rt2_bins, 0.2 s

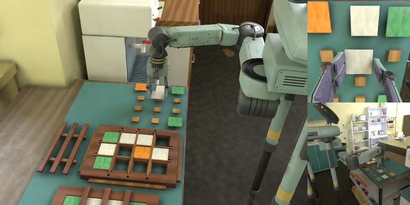R 577 -236 819, 0 0 -100, -100 -7 0, 54. Base. Camera 401 808 1557, 15 -79 -60, -98 -19 0

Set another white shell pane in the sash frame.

0 128 149 132 128 128 128 147 128 128 128
